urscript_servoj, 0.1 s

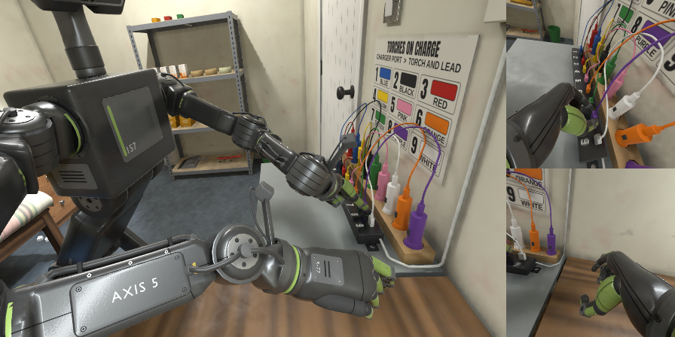R joints 68 61 -84 104 34 -31 81, 579 -217 888, 28 42 -86, 96 -8 28, 35, tips 16 14 115, 15 85 119, 6 43 74, -10 40 66, -21 39 60. L joints 65 -6 -73 55 11 -108 174, 625 44 863, 73 7 -68, 25 -95 16, 5, tips 12 -33 124, 16 -60 126, 7 -45 63, -10 -43 56, -22 -41 51. Torso joints 381. Base. Camera 523 -511 1241, -25 86 -44, 97 23 -11
servoj([1.1952, 1.0635, -1.4681, 1.8154, 0.5897, -0.5399, 1.4208]) # right
rq_move(162) # right
set_thumb([0.016, 0.014, 0.115]) # right
set_index([0.015, 0.085, 0.119]) # right
set_middle([0.006, 0.043, 0.074]) # right
set_ring([-0.010, 0.040, 0.066]) # right
set_little([-0.021, 0.039, 0.060]) # right
servoj([1.1354, -0.1090, -1.2800, 0.9627, 0.1966, -1.8846, 3.0311]) # left
rq_move(243) # left
set_thumb([0.012, -0.033, 0.124]) # left
set_index([0.016, -0.060, 0.126]) # left
set_middle([0.007, -0.045, 0.063]) # left
set_ring([-0.010, -0.043, 0.056]) # left
set_little([-0.022, -0.041, 0.051]) # left
set_torso([0.381])
set_base([0.000, 0.000, 0.0000])

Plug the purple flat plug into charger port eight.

servoj([1.1947, 1.0632, -1.4675, 1.8159, 0.5878, -0.5407, 1.4218]) # right
rq_move(128) # right
set_thumb([0.016, 0.003, 0.125]) # right
set_index([0.015, 0.090, 0.126]) # right
set_middle([0.006, 0.044, 0.074]) # right
servoj([1.1233, -0.1029, -1.2727, 0.9682, 0.1794, -1.8825, 3.0312]) # left
rq_move(255) # left
set_thumb([0.014, -0.043, 0.121]) # left
set_index([0.017, -0.050, 0.123]) # left
set_ring([-0.010, -0.043, 0.057]) # left
set_base([0.000, 0.000, -0.0001])
